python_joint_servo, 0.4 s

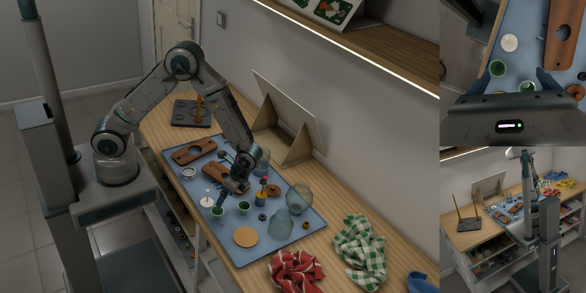R joints 29 35 -16 113 19 51 5, 378 -259 101, -13 24 -96, 89 45 0, 102. Torso joints 601. Base. Camera -140 -964 1024, 43 65 -63, 86 -51 7
arm.servo_j([0.507, 0.605, -0.287, 1.970, 0.327, 0.882, 0.095])
arm.gripper.move(0.102)
torso.move(0.601)
base.move(0.000, 0.000, 0.000)

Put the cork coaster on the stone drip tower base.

arm.servo_j([0.632, 0.744, -0.381, 1.781, 0.504, 0.875, 0.337])
